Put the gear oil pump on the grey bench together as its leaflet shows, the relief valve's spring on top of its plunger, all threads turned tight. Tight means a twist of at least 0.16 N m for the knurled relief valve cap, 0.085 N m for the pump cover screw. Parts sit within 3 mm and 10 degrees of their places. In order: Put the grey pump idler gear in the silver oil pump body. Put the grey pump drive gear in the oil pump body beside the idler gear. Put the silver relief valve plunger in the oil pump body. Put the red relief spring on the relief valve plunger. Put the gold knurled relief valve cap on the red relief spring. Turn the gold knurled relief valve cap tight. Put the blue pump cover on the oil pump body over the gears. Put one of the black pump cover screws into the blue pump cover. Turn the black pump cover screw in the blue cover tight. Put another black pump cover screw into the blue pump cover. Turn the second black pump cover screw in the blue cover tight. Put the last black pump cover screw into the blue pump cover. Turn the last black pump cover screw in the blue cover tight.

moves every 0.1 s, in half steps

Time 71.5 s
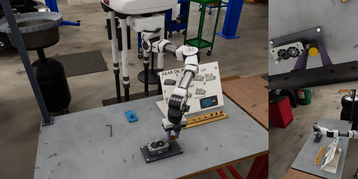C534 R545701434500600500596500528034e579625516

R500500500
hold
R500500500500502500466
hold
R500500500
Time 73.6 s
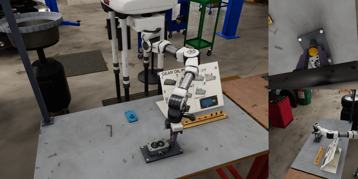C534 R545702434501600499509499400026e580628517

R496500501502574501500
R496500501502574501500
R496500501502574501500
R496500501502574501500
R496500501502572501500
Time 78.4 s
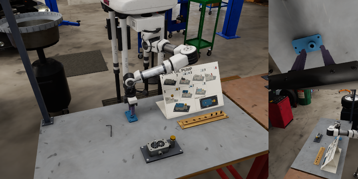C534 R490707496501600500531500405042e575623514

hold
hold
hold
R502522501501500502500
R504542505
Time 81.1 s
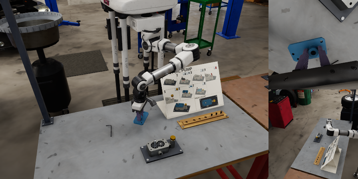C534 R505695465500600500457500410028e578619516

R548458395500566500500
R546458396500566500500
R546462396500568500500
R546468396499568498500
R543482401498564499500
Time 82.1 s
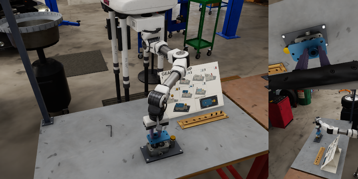C534 R521690427500600500404500471028e563626507

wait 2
R500498500
hold
R500502500
R498506501
R498510501
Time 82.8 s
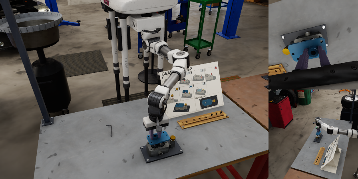C534 R521692427500600500404500471028e563627507

R498512501
R500512500
R500512500
R500510500
R500512500
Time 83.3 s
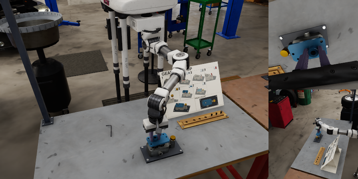C534 R521695427500600500404500471028e563628507

R500512500
R500512500
R500510500
R500510500
R500510500
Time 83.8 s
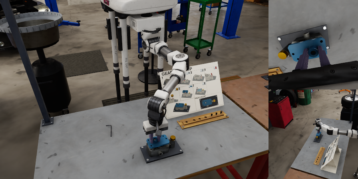C534 R521698427500600500404500471028e563630507

R500512500
R500512500
R500512500
R500512500
R501512502
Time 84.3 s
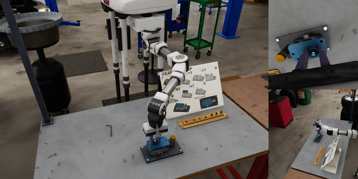C534 R521701427500600500404500471028e562632507

R500512500
R500510500
R500506500500502500500
R500498500500500500500
hold
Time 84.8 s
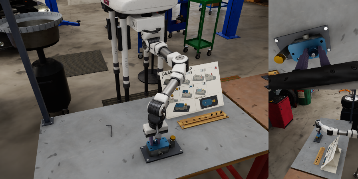C534 R521702427499600500404499471028e562632507

hold
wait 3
R500500500500502500510
R500500500499502498506
hold
hold
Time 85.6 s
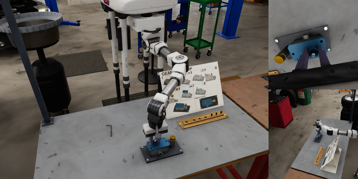C534 R521702427500600500404500472031e562632507

hold
hold
R500492500
R500472500
R507452504500492500500
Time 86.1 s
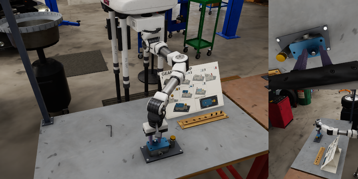C534 R521699427500600500404500472034e562631507

R531446521500470500500
R557456540500446500500
R582476556500424500500
R593494566501410502500
R598506570501404502500
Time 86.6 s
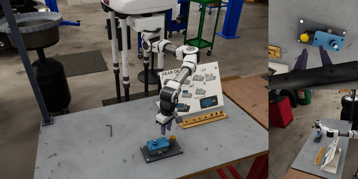C534 R538692438500600499435499424034e579624516

R598510570500404500500
R600512570502404499500
R598514570502404499500
R598514570502404499500
R598512568500404500500
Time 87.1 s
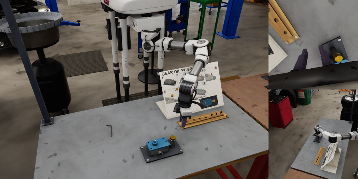C534 R563695456500600500511500401034e598621535

R600512568500404500500
R600514570500404500500
R598514570500404500500
R598514570500404500500
R598512568500404500500
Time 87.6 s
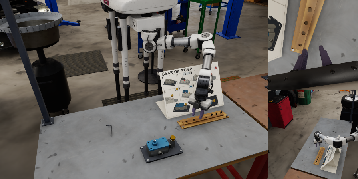C534 R588699473500600500581500442034e609618556

R598512568502404499500
R598516568502406499500
R593520568502408499500
R583522560500418500500
R567524548500432500500
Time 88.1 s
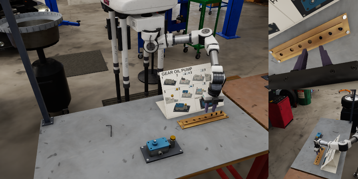C534 R611703489499600500599501515034e614617573

R548528532499458498500
R531528521499478498500
hold
hold
R500500500
hold
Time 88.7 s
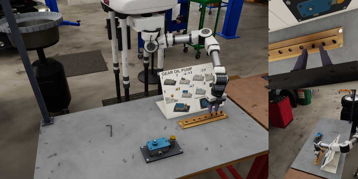C534 R616707492500600500596500529034e615619578

R500502500500500500483
R500510500
R500524500
R500532500
R500530500
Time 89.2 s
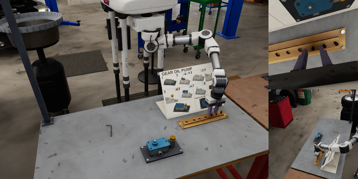C534 R616712492500600500596500529034e615621577

R499520498
R500508500502500499500
R500502500
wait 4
R500500500500500500483
hold
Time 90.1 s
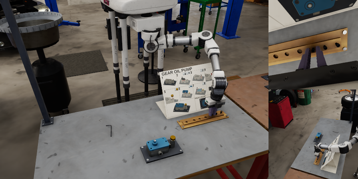C534 R616714492500600501596500529017e615622576

hold
hold
hold
hold
R500492500
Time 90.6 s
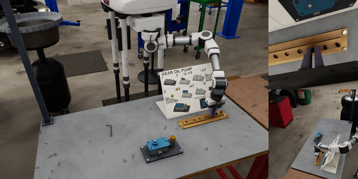C534 R616714492500600501596500529009e615622576

R500474500
R499450498500498500500
R497426497500492500500
R492410492500486500500
R484400486500482500500
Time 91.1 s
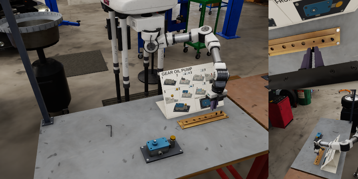C534 R615698491501600500594499535009e614615578

R473398478501482502500
R457404466501482502500
R442418454500480500500
R426440442500480500500e484480448
R418462436500480500500e487502439
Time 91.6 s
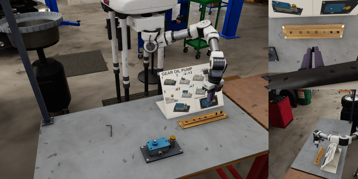C534 R601678481500600500586500550009e610603571

R413480433500480500500e483506430
R410488429500480500500
R408492430500482500500
R408494430500482500500
R410494431500480500500
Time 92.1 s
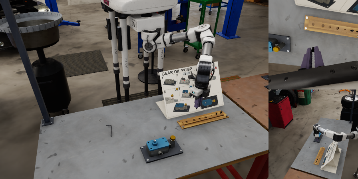C534 R579675464500600501577500564009e604604552

R410494429500480500500
R408494430498480499500
R408494430498482499500
R409494432500482500500
R410500431500480500500
